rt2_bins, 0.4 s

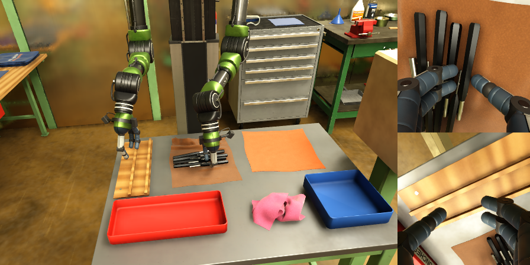R 558 -213 953, 0 1 -100, -97 23 0, 44, tips 0 -31 146, 12 30 147, -12 30 147. L 525 73 875, -20 -3 -98, 95 24 -21, 17, tips 0 18 145, 12 -16 146, -12 -16 147. Base. Camera 1395 76 1560, -84 -4 -54, -3 100 -4

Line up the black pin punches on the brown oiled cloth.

0 128 128 128 128 128 128 166 128 128 128 128 128 128 128 128 128 128 127 136 128 123 126 216 128 128 128 128 127 128 128 128 128 128 128 128
